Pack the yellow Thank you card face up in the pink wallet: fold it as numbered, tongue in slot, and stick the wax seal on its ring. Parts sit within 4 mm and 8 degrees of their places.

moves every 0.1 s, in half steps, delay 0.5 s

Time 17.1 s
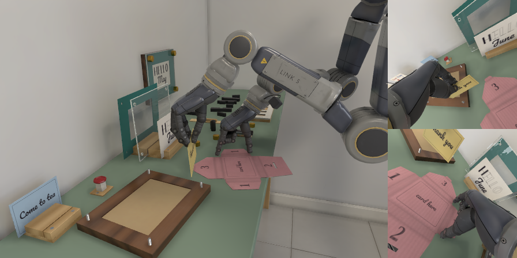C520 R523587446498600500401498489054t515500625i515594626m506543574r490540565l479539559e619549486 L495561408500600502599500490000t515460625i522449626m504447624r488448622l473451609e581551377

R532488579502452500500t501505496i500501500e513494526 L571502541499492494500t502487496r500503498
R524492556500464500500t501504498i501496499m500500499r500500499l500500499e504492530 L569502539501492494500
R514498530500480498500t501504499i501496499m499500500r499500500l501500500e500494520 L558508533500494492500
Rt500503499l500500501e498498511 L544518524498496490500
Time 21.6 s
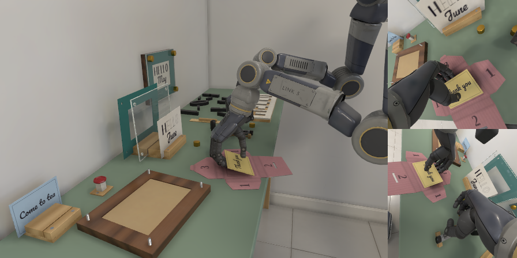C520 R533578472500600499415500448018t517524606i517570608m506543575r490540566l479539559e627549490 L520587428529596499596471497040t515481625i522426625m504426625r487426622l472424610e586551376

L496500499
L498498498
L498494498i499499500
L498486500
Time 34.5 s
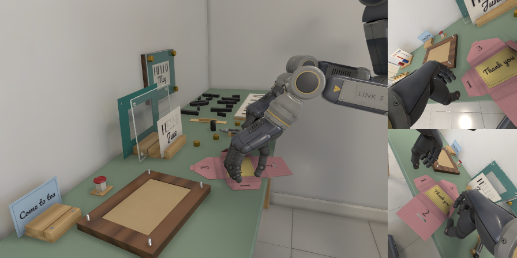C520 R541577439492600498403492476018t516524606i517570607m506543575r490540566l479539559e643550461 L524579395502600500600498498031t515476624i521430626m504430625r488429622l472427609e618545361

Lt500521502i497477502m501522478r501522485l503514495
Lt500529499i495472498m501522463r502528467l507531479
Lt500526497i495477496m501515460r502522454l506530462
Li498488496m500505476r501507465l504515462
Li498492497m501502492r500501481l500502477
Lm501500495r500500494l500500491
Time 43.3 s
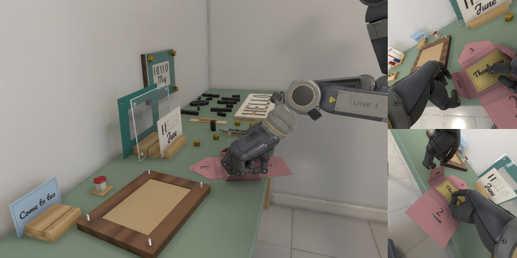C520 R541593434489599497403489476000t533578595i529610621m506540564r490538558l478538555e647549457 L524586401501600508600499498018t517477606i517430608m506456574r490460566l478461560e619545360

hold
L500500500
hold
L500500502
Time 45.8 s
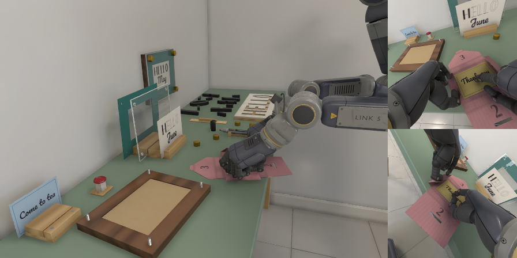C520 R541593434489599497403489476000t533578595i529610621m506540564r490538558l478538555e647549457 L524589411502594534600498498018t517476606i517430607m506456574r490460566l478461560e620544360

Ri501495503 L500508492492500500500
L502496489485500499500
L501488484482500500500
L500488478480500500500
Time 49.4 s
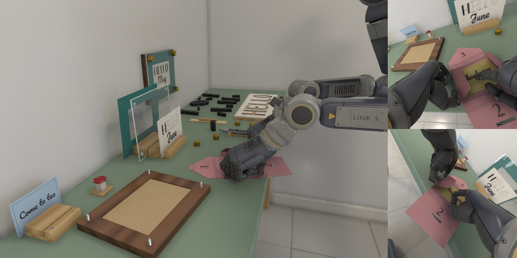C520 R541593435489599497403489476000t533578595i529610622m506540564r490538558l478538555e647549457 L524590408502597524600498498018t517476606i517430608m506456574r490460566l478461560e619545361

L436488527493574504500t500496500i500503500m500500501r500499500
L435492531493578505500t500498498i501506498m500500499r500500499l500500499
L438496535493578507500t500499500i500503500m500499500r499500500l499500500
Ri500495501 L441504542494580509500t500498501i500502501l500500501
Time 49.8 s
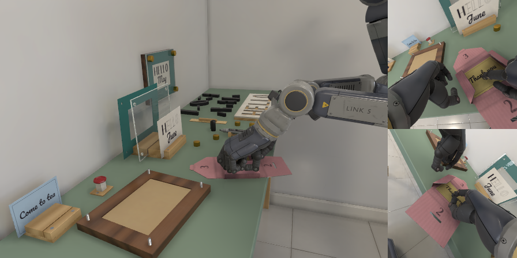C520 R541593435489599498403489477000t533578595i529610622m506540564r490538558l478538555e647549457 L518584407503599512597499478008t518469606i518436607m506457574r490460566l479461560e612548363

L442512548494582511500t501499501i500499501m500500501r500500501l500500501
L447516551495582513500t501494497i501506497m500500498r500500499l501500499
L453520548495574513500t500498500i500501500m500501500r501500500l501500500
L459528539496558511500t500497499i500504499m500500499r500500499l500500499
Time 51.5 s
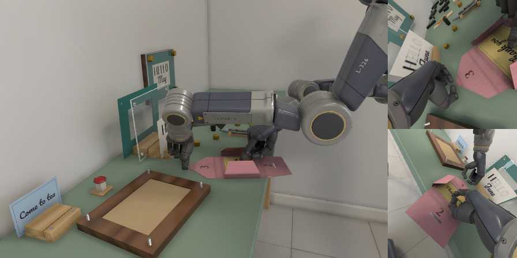C520 R540593434489599497403489476000t533578595i529610621m506540564r490538558l478538555e647549457 L486593428493600498498498400001t518465607i519441608m506457574r490460567l479461560e559544385

L512504500
L512504498
L514502499i499500501
Li499500501
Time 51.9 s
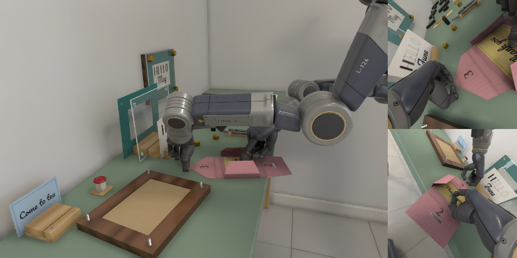C520 R540593434489599497403489476000t533578595i529610621m506540564r490538558l478538555e647549457 L487594429493600499498499400001t518465607i519441608m506457574r490460567l479461560e559544385

Ri500496502 L512498500
Ri500497502
L510496500t502500499
L510496500
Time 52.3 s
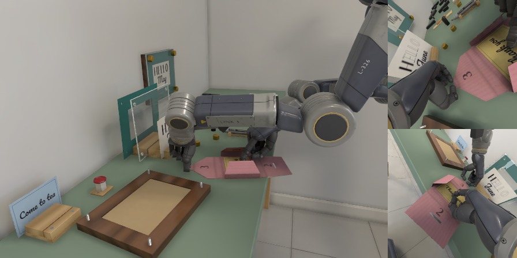C520 R540593434489599497404489476000t533578595i529609621m506540564r490538558l478538555e647548457 L488594429493600500498499400001t517465607i518441607m506457574r490460567l479461560e561544384

Ri499498501 L512496500
L513496502i500500499
L515496501
Lt499500501i500501499
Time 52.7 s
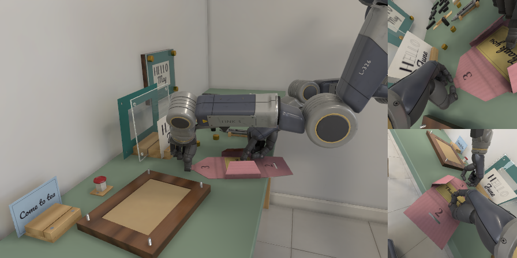C520 R540592434489599497404488476000t533578595i529608623m506540564r490538558l478538555e647548457 L488594429493600499498499400001t516465607i518441608m506457574r490460567l479461560e561545384

Ri499499500
hold
Ri500499500
Ri500499500 L508506498
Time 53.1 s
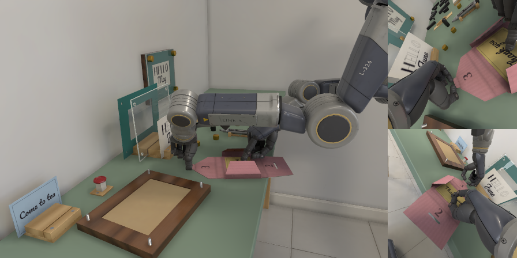C520 R540592434489599497404488476000t533578595i529608623m506540564r490538558l478538555e647548457 L489592429493600499499499400001t518465606i518441608m506457574r490460567l479461560e562545384

L510504500498502500500
L514504499498504500500
Ri499500500 L516506499
L516508499
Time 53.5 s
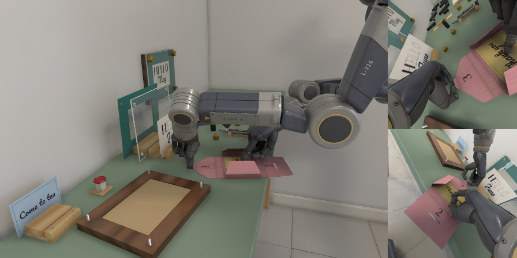C520 R541593434489599497404488476000t533578595i529609622m506540564r490538558l478538555e647548457 L490592429493600499498499400001t518465606i518441607m506457574r490460567l479461560e562545384

L516510499
L516512497i500500502
L510516498
L506514499
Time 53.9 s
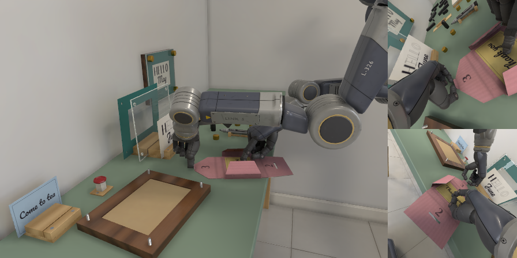C520 R541593434489599497404489476000t533578595i529609621m506540564r490538558l478538555e647549457 L491591429492600499497499400001t518465606i518441607m506457574r490460567l479461560e563546384

L502504500i499499501
Ri500498501 L502498498
L494490499
L484486499
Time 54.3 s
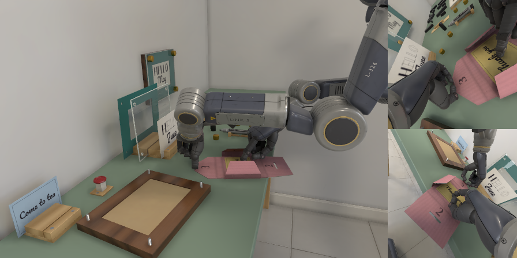C520 R541593434489599497404489476000t533578595i529611621m506540564r490538558l478538555e647549457 L494593429493600499497499400001t517465607i518442608m506457574r490460567l479461560e566547383

L474492501i500499500
Ri500498501 L472502502i500500499
L482502500
hold
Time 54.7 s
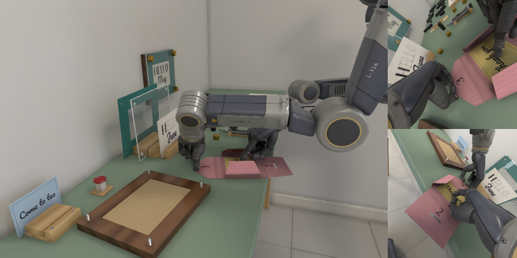C520 R541593434489599497404489476000t533578595i529610621m506540564r490538558l478538555e647549457 L494593429493600499497499400001t517465607i518441609m506457574r490460567l479461560e565546383

hold
Ri499498501
hold
hold
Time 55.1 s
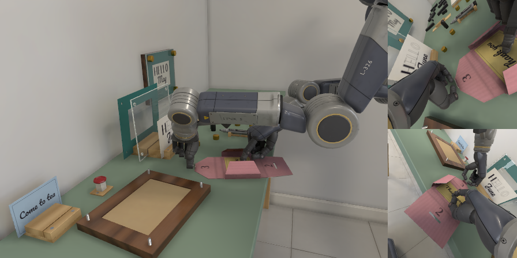C520 R541593434489599497404489476000t533578595i529610621m506540564r490538558l478538555e647549457 L488592429493600499497498400001t517465607i518441608m506457574r490460567l479461560e560544384

L504506499
L508512498
L512512500
L516508501
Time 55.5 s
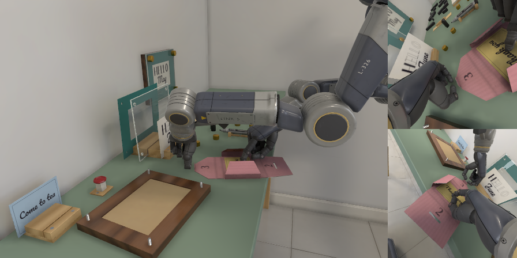C520 R541593434489599497404489476000t533578595i529610621m506540564r490538558l478538555e647549457 L488592429493600499497499400001t517465607i518441608m506457574r490460567l479461560e560544384

L516504501
L516502499
L512498500t501500499
Ri500498500 L510494500
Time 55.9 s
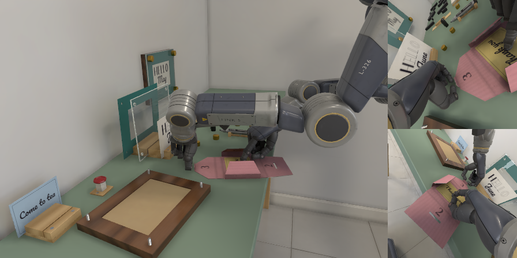C520 R541593434489599497404489476000t533578595i529610621m506540564r490538558l478538555e647549457 L489594429493600499497498400001t517465607i518441608m506457574r490460567l479461560e562545384

L510486500
L512478500
Ri499497501 L514472499
L516468501t502500499
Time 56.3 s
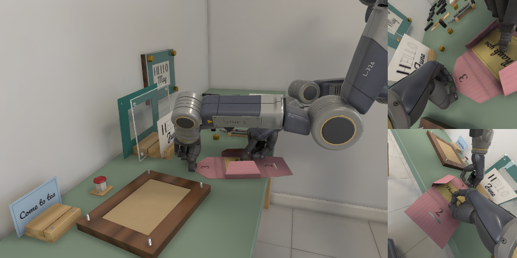C520 R541593434489599497404489476000t533578595i529609622m506540564r490538558l478538555e647548457 L491594429492600499497499400001t516465607i518441608m506457574r490460567l479461560e564546383

L522466500500500498500
L526466499t502499499
L531468500
Ri498497502 L535468499t502499500
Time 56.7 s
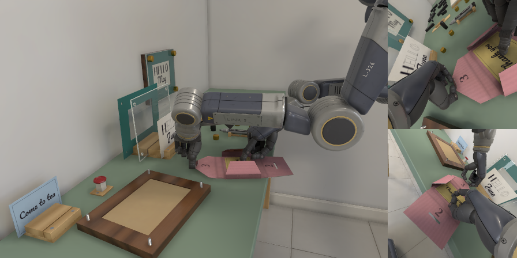C520 R541593434489599497404489476000t533578595i529609621m506540564r490538558l478538555e647548457 L492590429492600499497499400001t517465607i518441608m506457574r490460567l479461560e564546383

L536472499t502499500
Ri499497502 L535476499
Ri499498501 L524480499502500498500
L518484500500500492500t501499500
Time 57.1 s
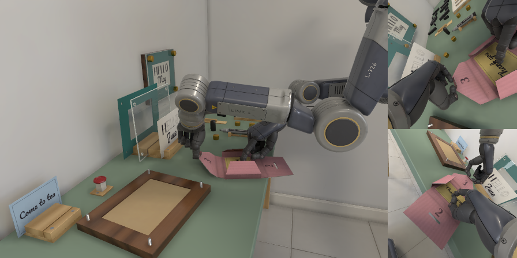C520 R541593434489599497404489476000t533578595i529609621m506540564r490538558l478538555e647549457 L495583428493600499497499400001t517465606i518441607m506457574r490460567l479461560e567547383

Ri499498501 L535506499500500480500t500499500
L553530500498500470500t499500500
L547560499499500474500
L528576498499500484500
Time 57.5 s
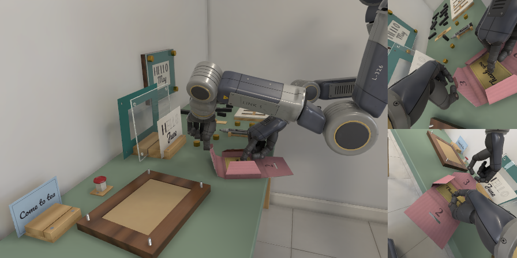C520 R541593434489599497404489476000t533578595i529609622m506540564r490538558l478538555e647549457 L503577428493600499497499400001t518465606i518441608m506457574r490460567l479461560e571548381

Ri499499500 L512564500
L504542499
L500524500
L500516500
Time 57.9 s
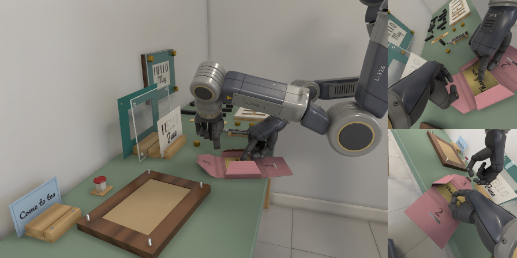C520 R541593434489599497404489476000t533578595i529610622m506540564r490538558l478538555e647549457 L512581428509600498497499400000t518464606i518441608m506457574r490460567l479461560e573549381

L500510500
Ri500498501 L502510500500500500500
hold
hold
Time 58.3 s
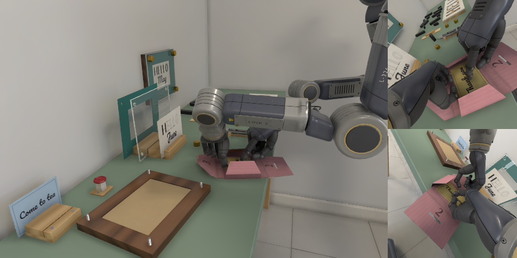C520 R541593434489599497404489476000t533578595i529610621m506540564r490538558l478538555e647549457 L514593428514599498497499400001t518465606i518441608m506457574r490460567l479461560e574549380

hold
R502496502i499497501 Lt499501501i499498503
R504486501
R513478502
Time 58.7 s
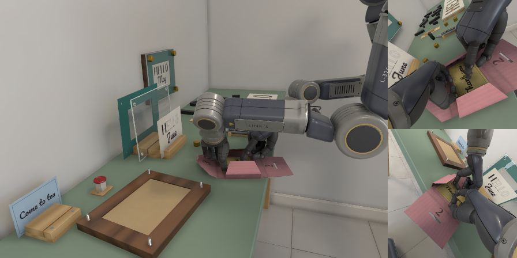C520 R541593434489599497404489476000t533578595i529611621m506540564r490538558l478538555e647549457 L514594428514599499497499400000t518464606i519442606m506457574r490460567l479461560e574549380

R529476500500502498500i500501500 Li499497503
R561476500 L501508496
R590480502500502500500
R605494505499502504500 Lt499501501i499496504
R608512509498500511500
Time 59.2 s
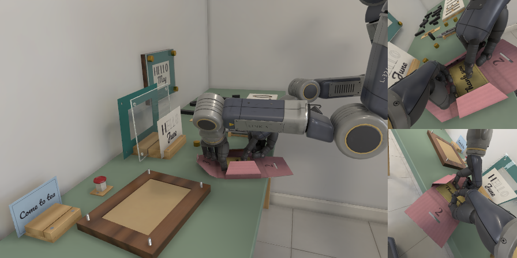C520 R541591434491600498403491476000t533578595i528608622m506540564r490538558l478538555e647548457 L514594429514599499497500400000t518465606i519442607m506457574r490460567l479461560e574549380

R598530513496500521500
R583544518494500532500
R557556521495500534500
R530558518496500529500
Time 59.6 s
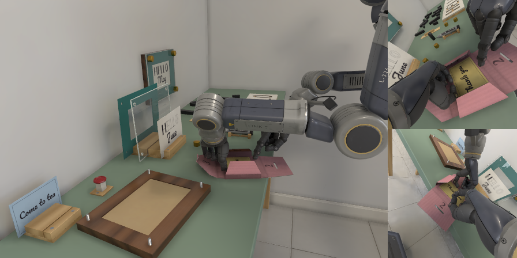C520 R556586435490599497403490477000t533578595i528609622m506540564r490538558l478538555e666538446 L514594428514599499497500400000t517465606i518442607m506457574r490460567l479461560e574549380

R508544511496500519500 Li499496503
R499526504498500511500 L502510498
R498512500
hold
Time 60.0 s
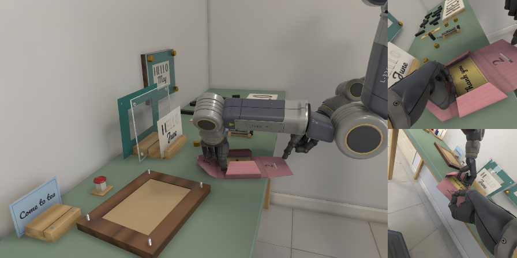C520 R575594437472596493407472478000t533578595i528609622m506540564r490538558l478538555e686526461 L514594428514599499497500400001t517465607i518442608m506457574r490460567l479461560e574549380

hold
Lt501500500
hold
R492500502 Li498495504
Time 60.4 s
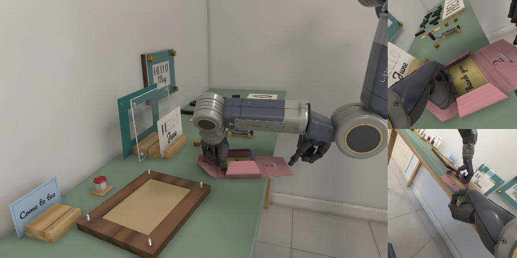C520 R577602440460591491411459479000t533578595i528609622m506540564r490538558l478538555e685529471 L514594428514599499497500400001t517465607i519442608m506457574r490460567l479461560e574549380

R478502504
R477494507500500498500
R487476505501500494500
R492460502500500492500
R491454498502500491500
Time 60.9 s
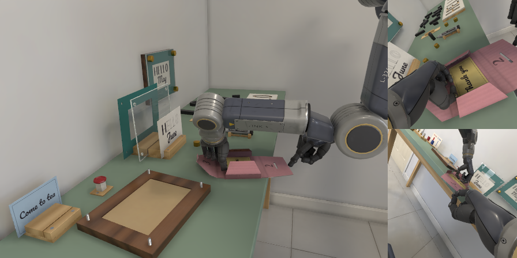C520 R576602440460591491411459479000t533578595i528609622m506540564r490538558l478538555e684529471 L514594428514599499497500400001t518465607i518442608m506457574r490460567l479461560e574549380

R484452499503500493500i501501499 Li498494504
R472452502i501502499
R458456502
R447462502i500503499
